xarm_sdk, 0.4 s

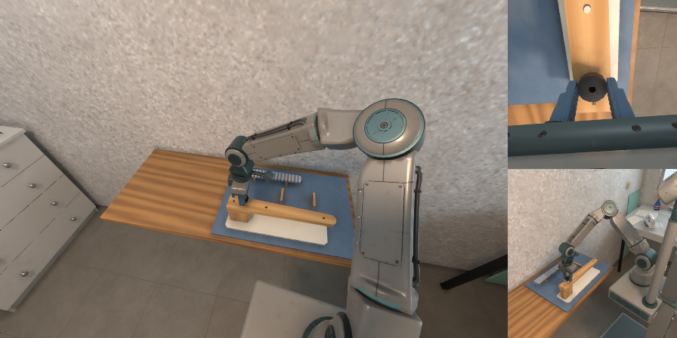R 406 342 163, 0 0 -100, -99 -14 0, 35. Base. Camera 0 174 771, 66 21 -72, 30 -95 0
arm.set_servo_cartesian([405.9, 342.5, 163.4, -179.9, 0.1, -81.9])
arm.set_gripper_position(269)
base.move(0.0, 0.0, 0.0)

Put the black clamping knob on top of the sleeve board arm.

arm.set_servo_cartesian([406.3, 342.3, 147.7, -179.9, 0.1, -81.9])
arm.set_gripper_position(194)
